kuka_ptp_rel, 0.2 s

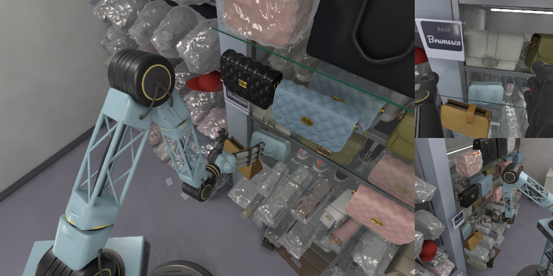R joints 31 49 -13 138 -3 -87 100, 562 -440 370, 78 -60 -17, -61 -79 0, 152, tips 0 -93 176, 30 90 178, 0 90 178, -30 90 178. Torso joints 672. Camera -61 -403 1241, 60 9 -80, -1 -99 -12

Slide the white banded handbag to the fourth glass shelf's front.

PTP_REL {A1 3.04, A2 1.05, A3 -2.73, A4 -3.67, A5 -9.63, A6 0.80, A7 1.76}
